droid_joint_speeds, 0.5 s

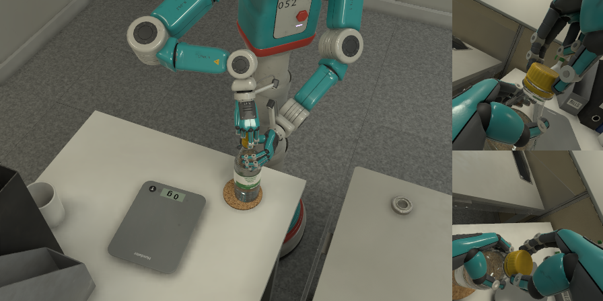R joints 27 68 -46 135 27 -79 75, 299 -201 960, 0 0 -100, 97 -24 0, 24, tips 4 13 82, 15 46 83, 4 48 83, -6 29 37, -14 27 34. L joints 38 -8 -84 51 57 16 65, 296 -218 912, -16 -97 -17, -99 16 -1, 22, tips 11 -14 81, 14 -43 82, 3 -49 82, -8 -55 80, -17 -61 71. Torso joints 439. Camera 901 -505 1732, -59 24 -77, 37 93 0

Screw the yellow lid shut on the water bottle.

[0.01, -0.06, 0.00, 0.01, -0.04, -0.13, 0.09, 0.88, 0.003, -0.007, 0.007, 0.000, -0.003, -0.001, 0.000, 0.003, 0.003, 0.000, 0.000, 0.000, 0.000, 0.000, 0.000, 0.00, 0.00, 0.00, 0.00, 0.00, 0.00, 0.00, 0.90, 0.000, 0.007, 0.005, 0.001, -0.006, 0.003, 0.000, 0.000, 0.000, 0.000, 0.000, 0.000, 0.000, 0.002, 0.000, 0.000]
